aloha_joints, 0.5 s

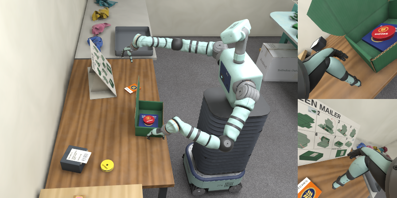R joints 84 45 -42 51 70 -105 99, 712 -354 231, 6 5 -100, 64 -77 0, 81, tips 13 -11 103, 18 89 104, 3 90 105. L joints 36 46 -17 94 74 -80 43, 573 260 54, -4 -21 -98, -98 18 0, 75, tips 13 4 105, 18 -83 105, 3 -83 105. Torso joints 225. Base. Camera 805 1342 1292, -12 -75 -65, -99 12 4
[0.632, 0.798, -0.294, 1.649, 1.300, -1.392, 0.753, 0.92, 0.013, 0.004, 0.105, 0.018, -0.083, 0.105, 0.003, -0.083, 0.105, 1.458, 0.786, -0.736, 0.883, 1.222, -1.838, 1.731, 1.00, 0.013, -0.011, 0.103, 0.018, 0.089, 0.104, 0.003, 0.090, 0.105, 0.225, 0.000, 0.000, 0.000]

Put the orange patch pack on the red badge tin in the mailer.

[0.632, 0.799, -0.293, 1.650, 1.300, -1.392, 0.753, 0.92, 0.013, 0.004, 0.105, 0.018, -0.083, 0.105, 0.003, -0.082, 0.105, 1.389, 0.799, -0.732, 0.995, 1.219, -1.854, 1.826, 1.00, 0.013, -0.010, 0.103, 0.018, 0.089, 0.105, 0.003, 0.090, 0.105, 0.225, 0.000, 0.000, 0.000]
